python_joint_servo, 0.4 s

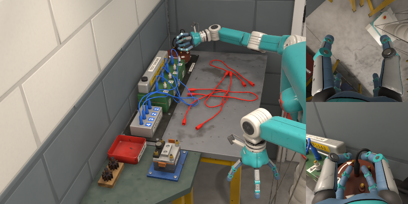R joints 25 67 3 35 138 -54 49, 547 -732 945, 97 19 -16, 2 -71 -70, 34, tips 0 -24 123, 22 0 123, 0 23 123, -24 0 123. L joints 120 97 -110 132 -71 78 -39, 328 346 984, 0 -1 -100, -1 -100 1, 126, tips 0 73 123, 73 0 123, 0 -73 123, -73 0 123. Torso joints 387. Base. Camera 528 1243 1881, 8 -83 -55, -100 -4 -9
right.servo_j([0.442, 1.164, 0.058, 0.609, 2.402, -0.944, 0.854])
right.gripper.move(0.034)
right.move_thumb(0.000, -0.024, 0.123)
right.move_index(0.022, 0.000, 0.123)
right.move_middle(0.000, 0.023, 0.123)
right.move_ring(-0.024, 0.000, 0.123)
left.servo_j([2.091, 1.690, -1.926, 2.309, -1.242, 1.361, -0.676])
left.gripper.move(0.126)
left.move_thumb(0.000, 0.073, 0.123)
left.move_index(0.073, 0.000, 0.123)
left.move_middle(0.000, -0.073, 0.123)
left.move_ring(-0.073, 0.000, 0.123)
torso.move(0.387)
base.move(0.000, 0.000, 0.000)

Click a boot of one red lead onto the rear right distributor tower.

right.servo_j([0.264, 1.220, 0.140, 0.778, 2.442, -0.907, 0.923])
right.gripper.move(0.040)
right.move_thumb(0.000, -0.026, 0.123)
right.move_index(0.026, 0.000, 0.124)
right.move_middle(0.000, 0.027, 0.123)
right.move_ring(-0.027, 0.000, 0.123)
left.servo_j([2.092, 1.691, -1.926, 2.310, -1.242, 1.360, -0.675])
